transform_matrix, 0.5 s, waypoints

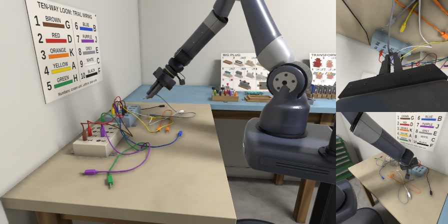R 599 -87 121, 61 28 -74, -73 56 -38, 11. Base. Camera 193 771 349, 33 -89 -32, -94 -35 -1
matrix: -0.308 -0.731 0.609 0.599 -0.776 0.564 0.284 -0.087 -0.551 -0.385 -0.741 0.121; gripper: 0.011
base: 0.000 0.000 0.000

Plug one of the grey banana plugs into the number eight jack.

matrix: 0.191 -0.813 0.549 0.608 -0.974 -0.087 0.210 0.003 -0.123 -0.575 -0.809 0.158; gripper: 0.000
